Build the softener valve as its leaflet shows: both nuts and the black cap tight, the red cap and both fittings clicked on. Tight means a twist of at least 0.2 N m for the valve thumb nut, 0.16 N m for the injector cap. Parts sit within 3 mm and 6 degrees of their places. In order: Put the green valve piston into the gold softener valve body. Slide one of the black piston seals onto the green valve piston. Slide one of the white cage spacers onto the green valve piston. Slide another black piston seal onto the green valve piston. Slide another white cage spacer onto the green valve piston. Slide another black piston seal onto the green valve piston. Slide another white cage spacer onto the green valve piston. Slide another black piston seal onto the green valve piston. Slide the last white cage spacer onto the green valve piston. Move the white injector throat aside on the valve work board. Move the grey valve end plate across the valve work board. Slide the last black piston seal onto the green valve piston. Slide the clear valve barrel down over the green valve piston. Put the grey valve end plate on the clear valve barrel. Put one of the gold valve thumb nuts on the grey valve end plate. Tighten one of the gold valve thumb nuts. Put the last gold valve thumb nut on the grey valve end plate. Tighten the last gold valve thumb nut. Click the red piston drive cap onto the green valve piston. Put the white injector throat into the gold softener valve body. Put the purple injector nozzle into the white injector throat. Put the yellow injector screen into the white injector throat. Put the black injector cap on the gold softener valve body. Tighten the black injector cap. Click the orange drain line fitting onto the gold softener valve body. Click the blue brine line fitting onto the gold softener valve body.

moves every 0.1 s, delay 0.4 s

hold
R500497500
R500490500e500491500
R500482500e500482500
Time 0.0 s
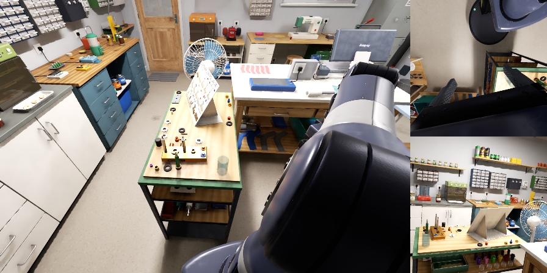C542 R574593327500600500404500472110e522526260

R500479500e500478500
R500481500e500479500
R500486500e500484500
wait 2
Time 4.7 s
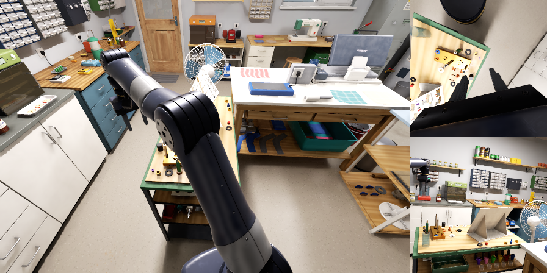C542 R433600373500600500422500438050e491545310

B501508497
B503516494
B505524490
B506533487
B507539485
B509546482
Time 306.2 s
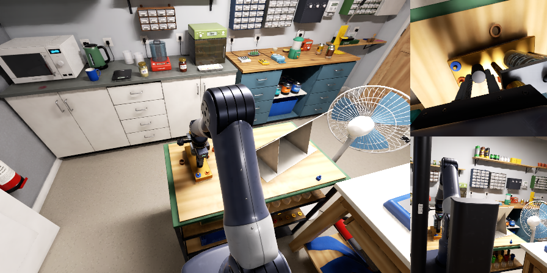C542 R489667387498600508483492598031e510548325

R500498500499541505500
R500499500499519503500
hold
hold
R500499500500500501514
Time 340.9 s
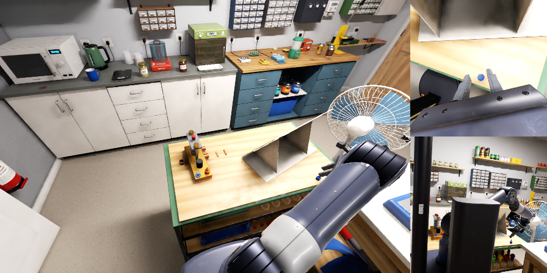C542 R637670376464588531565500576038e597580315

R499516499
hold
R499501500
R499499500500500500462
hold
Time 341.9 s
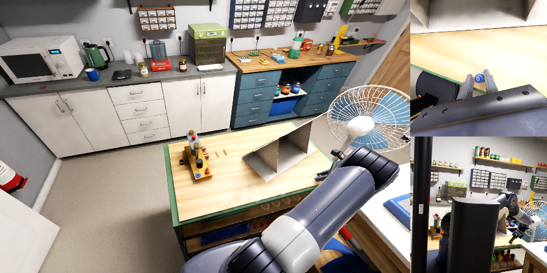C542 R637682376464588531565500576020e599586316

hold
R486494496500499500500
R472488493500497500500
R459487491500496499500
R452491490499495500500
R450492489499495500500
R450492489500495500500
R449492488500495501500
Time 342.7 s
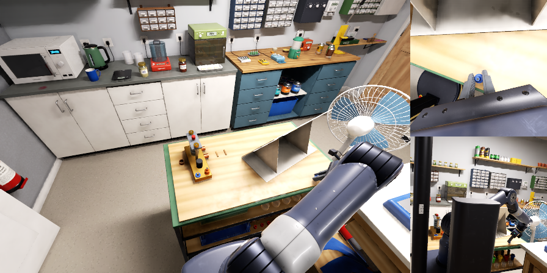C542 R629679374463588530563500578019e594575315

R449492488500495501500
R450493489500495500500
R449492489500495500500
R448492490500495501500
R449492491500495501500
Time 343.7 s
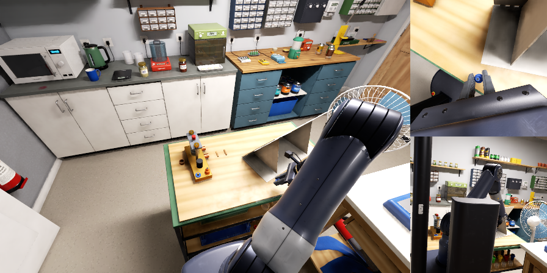C542 R574671362459588522547500588019e566547313

R449492505500495500500
R450492507500495500500
R450492508500495501500
R451493509500495501500
R450492511500495501500
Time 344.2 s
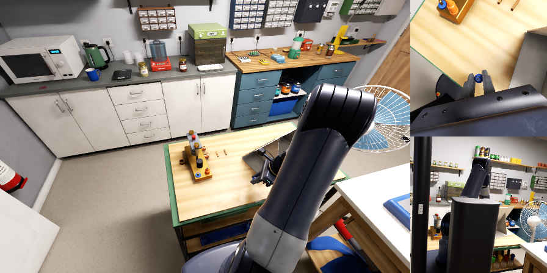C542 R546667362457589518538500593019e551541314

R451492511501495501500
R450492511501495500500
R452492510500495500500
R452493510500495501500
R455499510500496501500
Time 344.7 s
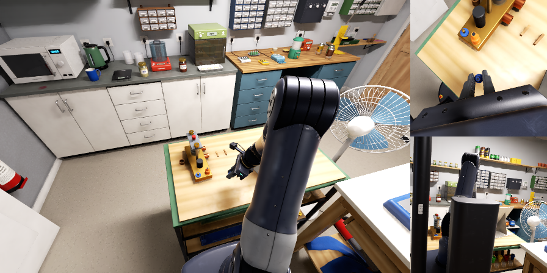C542 R518663367455588513529500596019e535539315

R460507509500496501500
R474517506
R488522503
R497514501501500500500
hold
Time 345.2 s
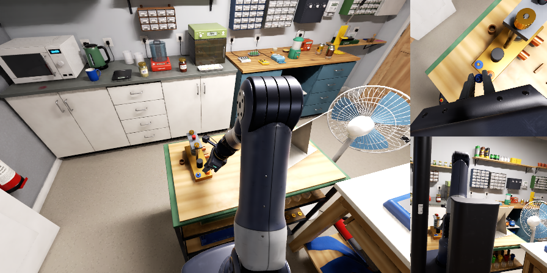C542 R491661372454589509520500598019e523541318

R501500499
hold
hold
hold
R502499499
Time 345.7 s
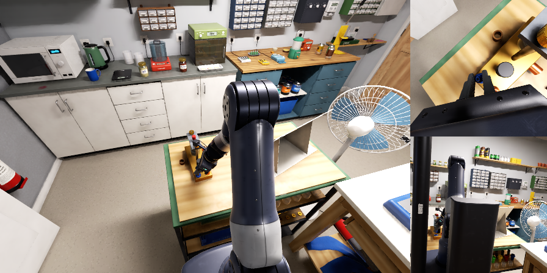C542 R486668373454588509518500598019e520544323

hold
hold
R501500499
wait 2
R501506500
R501512500
R500509500
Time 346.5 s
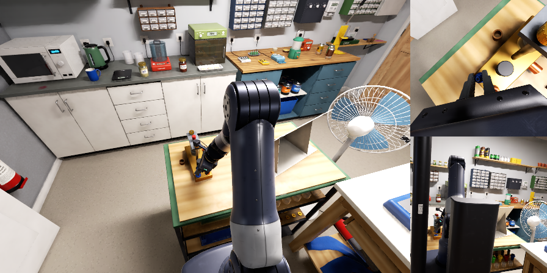C542 R486668373454588509518500598019e520544323

hold
hold
R501499499
R501500499
R501505500
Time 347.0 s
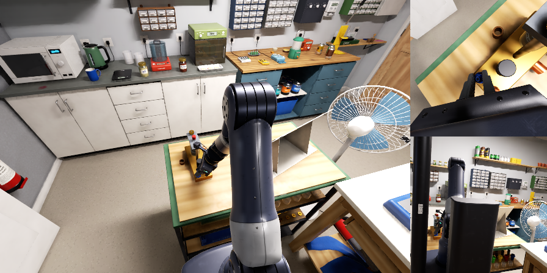C542 R486672373454588509518500598019e520547326

R501510499
R501507499
hold
hold
R501502499
R501498499
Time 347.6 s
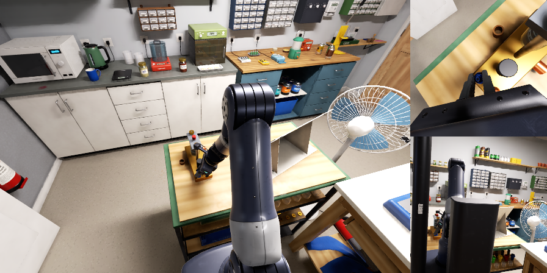C542 R486673373453588509518500598019e520548327

hold
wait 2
R501499499500500500514
R501499499500500500508
hold
hold
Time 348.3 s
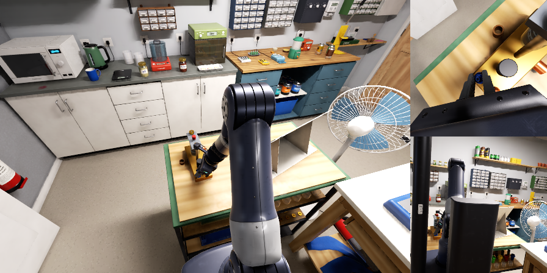C542 R486673373454588509518500598019e520547327

R500497500
R500484500
R501469499
R501457497
R502452493500500500540
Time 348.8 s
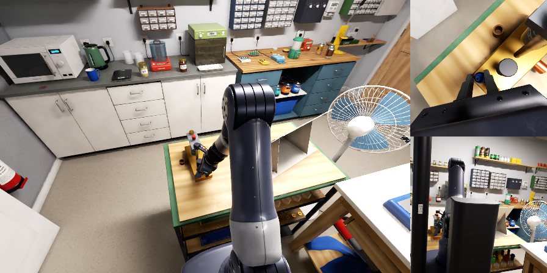C542 R486673373454588508518500598027e520547326

R505457481500499500540
R508463469500500500538
R509469461
R510473459
R509479464
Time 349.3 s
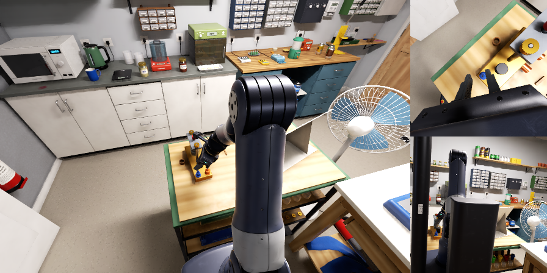C542 R487651369454588509518500598041e523535309

R507484472
R504492485
R501497495
R500500500
hold
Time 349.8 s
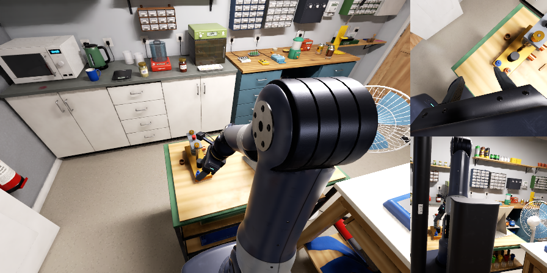C542 R492637350454588509519499598070e527527284

hold
hold
hold
hold
hold
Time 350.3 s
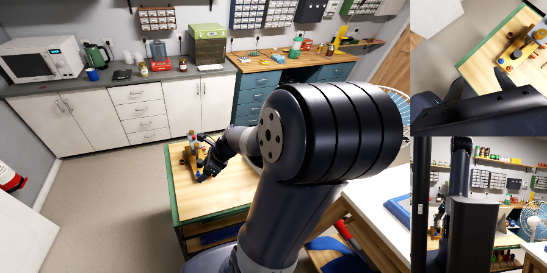C542 R493637349454588509518500598070e527526283

hold
hold
hold
hold
hold
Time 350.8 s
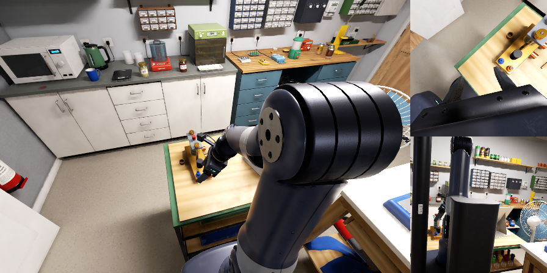C542 R493637349454588509518500598070e527526283

done
